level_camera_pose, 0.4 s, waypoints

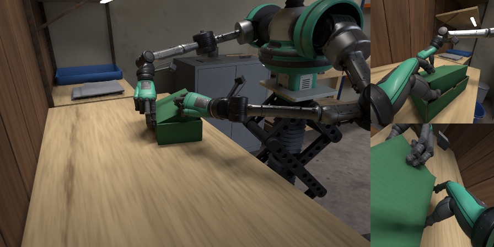R -126 338 821, 0 100 -4, 11 -4 -99, 93, tips 12 -7 124, 23 101 126, 6 101 125, -10 41 63, -22 40 57. L 14 290 796, -22 58 78, 89 44 -8, 53, tips 14 -12 124, 24 -78 125, 7 -82 125, -10 -40 65, -21 -39 59. Base. Camera 1241, 0 40 92, 100 1 0
R469585455500600496511496401093t500500500i500500500m500500500r500500500l500500500 L503573449478558578589544492053t500500500i500500500m500500500r500500500l500500500 B500500500

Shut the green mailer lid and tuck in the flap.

R469585455500600496510496401092t503500500r500500501 L506576450492568573598517494034t501492500i500502500m499505500r500500496l501499496
